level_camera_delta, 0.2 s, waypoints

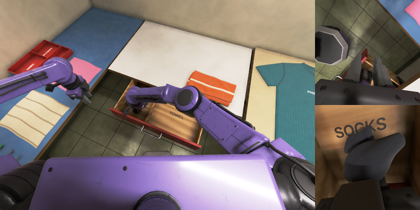R -140 784 350, -9 99 4, 91 10 -40, 24. L -351 560 313, 0 100 0, -10 0 99, 29. Base. Camera 1461, 0 90 44, 100 0 0

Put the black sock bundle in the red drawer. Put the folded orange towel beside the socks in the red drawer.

R500499500500500500540 B500500500
